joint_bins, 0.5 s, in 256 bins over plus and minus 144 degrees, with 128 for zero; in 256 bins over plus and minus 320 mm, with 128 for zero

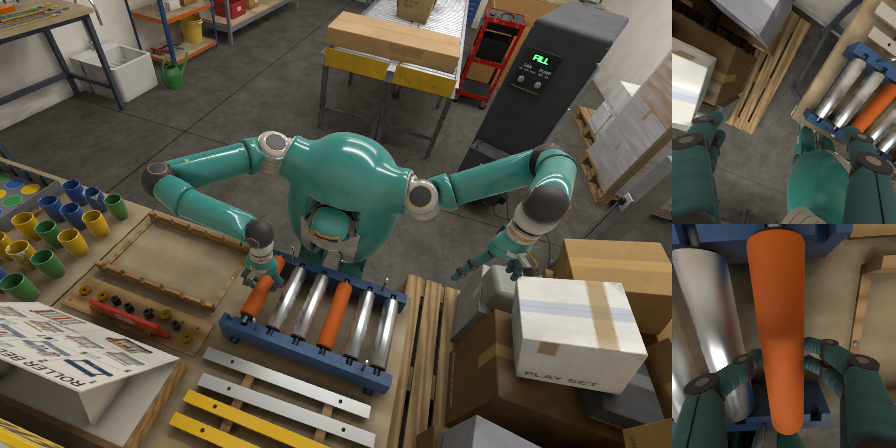R joints 92 60 -74 129 -89 85 -1, 347 -126 88, 0 -1 -100, 0 -100 1, 40, tips 0 -30 145, 12 27 147, -12 27 147. L joints 63 133 -28 117 -47 99 -43, 253 418 337, 0 0 -100, 45 -89 0, 126, tips 0 75 145, 12 -74 147, -12 -74 147. Torso joints 468. Base. Camera 789 137 930, -67 -12 -73, -31 94 12

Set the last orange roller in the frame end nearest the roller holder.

127 127 127 128 126 127 128 52 128 128 128 128 128 128 128 128 128 128 128 128 128 128 128 128 255 128 128 128 128 128 128 128 128 128 128 128 128 128
